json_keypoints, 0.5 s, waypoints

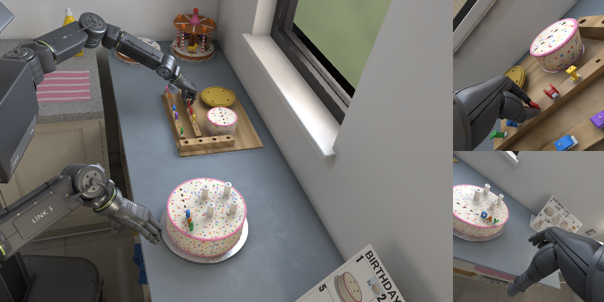R 462 -259 1133, 0 0 -100, 100 0 0, 81, tips 13 -10 103, 18 89 104, 3 90 105, -11 90 102, -24 88 86. L 555 540 935, 0 0 -100, -96 -28 0, 0, tips 13 -31 105, 14 -47 106, 5 -36 59, -8 -34 53, -18 -33 48. Base. Camera 564 -818 1909, 10 74 -67, 99 -2 12
{"right": {"points": [461.9, -259.0, 1252.5, 411.6, -258.9, 1132.5, 512.2, -259.0, 1132.6], "thumb": [12.5, -10.4, 103.3], "index": [17.7, 89.0, 104.3], "middle": [3.3, 89.6, 105.3], "ring": [-10.5, 89.9, 102.2], "little": [-23.7, 87.8, 85.8]}, "left": {"points": [555.3, 539.5, 1054.6, 545.4, 536.9, 934.7, 564.6, 542.5, 934.6], "thumb": [12.6, -30.5, 104.7], "index": [13.5, -46.9, 105.7], "middle": [5.4, -36.4, 59.1], "ring": [-8.0, -34.0, 52.8], "little": [-17.8, -32.8, 48.1]}, "base": [0.0, 0.0, 0.000]}

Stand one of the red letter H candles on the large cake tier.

{"right": {"points": [461.9, -259.3, 1252.6, 411.5, -259.0, 1132.6, 512.1, -259.2, 1132.6]}, "left": {"points": [555.3, 539.3, 1071.8, 545.3, 536.7, 951.8, 564.5, 542.3, 951.7], "thumb": [12.8, -38.4, 102.8], "index": [14.6, -39.7, 103.5], "middle": [5.4, -37.5, 55.8], "ring": [-8.0, -34.9, 49.4], "little": [-17.8, -33.9, 45.5]}, "base": [0.2, -0.2, 0.000]}
